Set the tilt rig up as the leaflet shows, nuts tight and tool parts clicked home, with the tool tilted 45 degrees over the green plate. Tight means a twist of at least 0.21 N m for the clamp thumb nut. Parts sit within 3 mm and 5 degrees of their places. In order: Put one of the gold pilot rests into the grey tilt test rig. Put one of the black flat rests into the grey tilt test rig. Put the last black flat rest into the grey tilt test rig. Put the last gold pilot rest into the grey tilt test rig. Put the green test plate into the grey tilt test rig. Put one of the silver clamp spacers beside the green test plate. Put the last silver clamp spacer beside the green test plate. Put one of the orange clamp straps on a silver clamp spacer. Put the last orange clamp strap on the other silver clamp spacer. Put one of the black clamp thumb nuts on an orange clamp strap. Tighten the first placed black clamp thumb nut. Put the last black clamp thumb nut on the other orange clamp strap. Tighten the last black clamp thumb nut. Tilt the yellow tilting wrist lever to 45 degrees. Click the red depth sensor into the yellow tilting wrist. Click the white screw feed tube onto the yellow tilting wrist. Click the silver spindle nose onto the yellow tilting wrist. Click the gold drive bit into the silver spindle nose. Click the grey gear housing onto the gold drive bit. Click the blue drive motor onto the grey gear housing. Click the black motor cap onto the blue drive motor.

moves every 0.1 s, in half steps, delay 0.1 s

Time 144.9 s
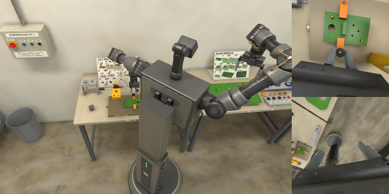C545 R653675480500600500578500438110e655611417 L474819573497594466400500507027e443710575

L498500501500614500495e551512528
L500500503499620498500
L500500503499618498500
L501500502499618498500
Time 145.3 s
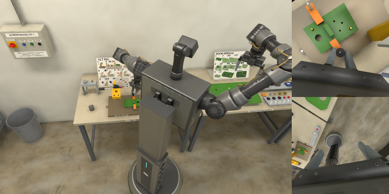C545 R654675480500600500578500438110e655611417 L474819573473594478436500577027e452712579

L501500502499620498500
L501500502499616498500
L503500503498618501500
L503500503498616501500
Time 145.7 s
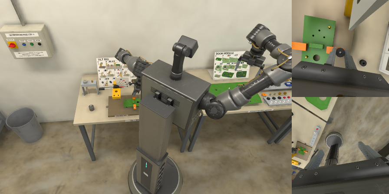C545 R653675480500600500578500438110e655611417 L474819574466594503505499600027e453713580

L503500500497604500500e466486487
L503500500499590498500
L501500502498572501514e460476486
L501498502498534501509
